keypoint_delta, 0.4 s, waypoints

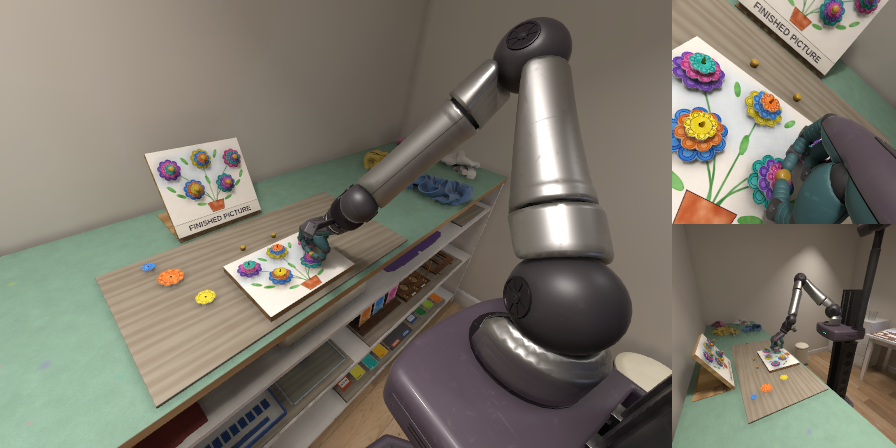R -18 499 591, -1 100 1, -69 -1 73, 3, tips 18 33 106, 19 57 107, 7 45 62, -10 43 56, -22 42 51. Base. Camera 542, 5 56 83, 100 -9 0

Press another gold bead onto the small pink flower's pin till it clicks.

R499496501499500501505500495t503523486i505478485m500499501r499499500l500500500 B501501500
